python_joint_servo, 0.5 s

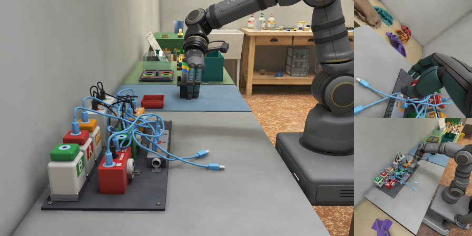R joints 2 10 -16 104 -128 -81 66, 433 38 193, 5 20 -98, 16 96 21, 29, tips 13 19 105, 18 60 106, 3 60 105. Torso joints 521. Base. Camera 476 863 415, 0 -94 -33, -100 0 0
arm.servo_j([0.035, 0.166, -0.271, 1.814, -2.232, -1.410, 1.152])
arm.gripper.move(0.029)
arm.move_thumb(0.013, 0.019, 0.105)
arm.move_index(0.018, 0.060, 0.106)
arm.move_middle(0.003, 0.060, 0.105)
torso.move(0.521)
base.move(0.000, 0.000, 0.000)

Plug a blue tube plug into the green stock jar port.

arm.servo_j([-0.084, 0.454, -0.207, 1.838, -2.354, -1.314, 1.366])
